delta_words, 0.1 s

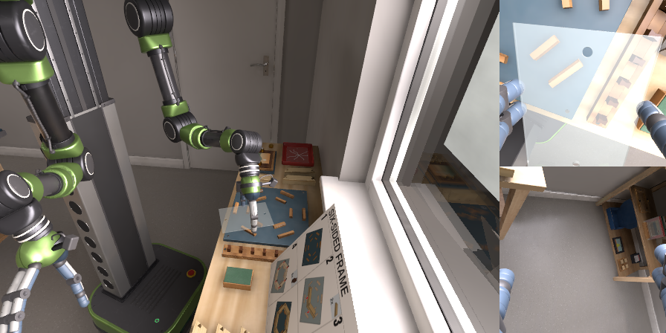R -370 511 297, 28 68 -68, -24 -63 -74, 126, tips 0 -75 146, 12 74 147, -12 74 147. L 2 609 674, 0 100 0, 19 0 -98, 104, tips 0 60 146, 12 -61 147, -12 -61 147. Base. Camera 722, 0 53 85, 100 0 0

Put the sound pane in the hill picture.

R right 0i500500500m500500500 L right 8 down 1 away 69 ccw 10 close 14t500484501i500514502m500514502 B500500500
